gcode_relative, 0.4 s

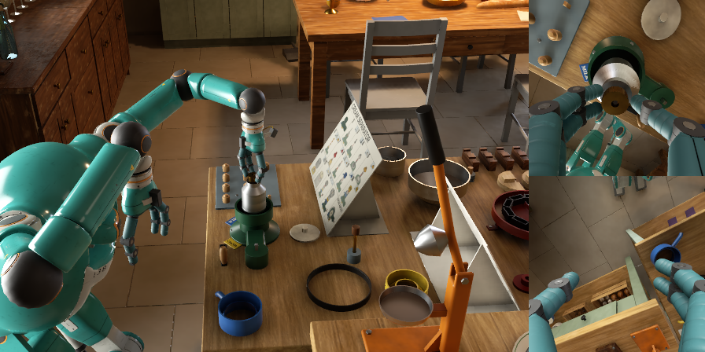R 357 -203 1113, 0 1 -100, 17 99 1, 86, tips 0 -53 145, 12 51 147, -12 51 147. L 449 372 949, -1 0 -100, 70 -71 -1, 31, tips 0 25 146, 12 -24 147, -12 -24 147. Base. Camera 808 -1148 1871, -18 84 -51, 98 20 -2

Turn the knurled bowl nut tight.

T1 G91 G1 X0.0 Y0.0 Z0.0 A0.0 B0.0 C0.0 S86.7
T2 G91 G1 X-0.9 Y1.5 Z0.3 A0.1 B0.5 C48.5 S30.9
